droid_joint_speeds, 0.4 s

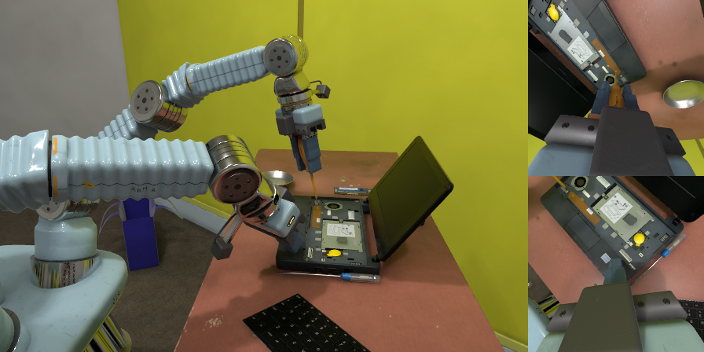R joints 9 32 33 82 -16 47 -33, 637 -53 40, 36 50 -79, 81 -58 1, 0. L joints -13 45 14 36 -32 93 -122, 658 136 114, 22 -3 -97, -64 75 -17, 25. Torso joints 246. Camera 666 -682 415, -11 92 -37, 99 12 -1

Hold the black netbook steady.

[0.00, 0.00, 0.00, 0.00, 0.00, 0.00, 0.00, 1.00, 0.08, 0.01, 0.20, 0.03, -0.15, 0.01, -1.66, 1.00, 0.000]
